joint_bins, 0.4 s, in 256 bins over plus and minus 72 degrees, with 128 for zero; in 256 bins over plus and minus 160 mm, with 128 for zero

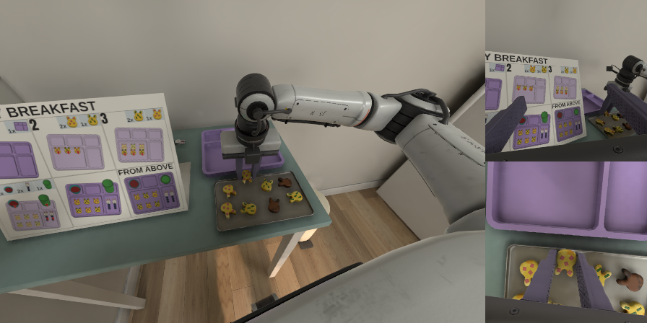R joints 85 39 -79 116 -101 98 87, 441 -148 891, 19 -3 -98, -22 -98 -1, 31. L joints -7 29 68 138 -63 85 -3, 324 298 1105, 71 -70 -6, -64 -68 34, 128. Torso joints 291. Base. Head -20 45. Camera 146 -28 1263, 67 -24 -71, -34 -94 0

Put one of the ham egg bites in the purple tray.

134 123 130 99 137 130 88 60 128 129 128 128 128 128 129 255 125 128 128 128 128 128
